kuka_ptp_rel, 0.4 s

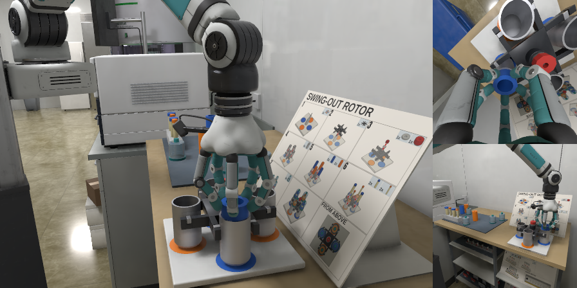R joints 75 57 73 0 50 -53, 229 -631 129, 0 1 -100, 93 -37 0, 42, tips 0 -28 147, 28 -9 147, 17 23 146, -18 24 146, -27 -9 147. Torso joints 839. Base. Camera -87 -1059 376, 53 80 -27, 83 -56 -3

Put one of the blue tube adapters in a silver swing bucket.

PTP_REL {A1 0.03, A2 1.06, A3 -0.29, A4 0.00, A5 -0.77, A6 -0.03}
GRIP(45.6)
SET_thumb({thumb_x 0.0, thumb_y -5.0, thumb_z 0.1})
SET_index({index_x 5.5, index_y -1.5, index_z 0.6})
SET_middle({middle_x 3.4, middle_y 5.4, middle_z 0.7})
SET_ring({ring_x -3.3, ring_y 4.9, ring_z 1.0})
SET_little({little_x -5.4, little_y -2.1, little_z 0.6})
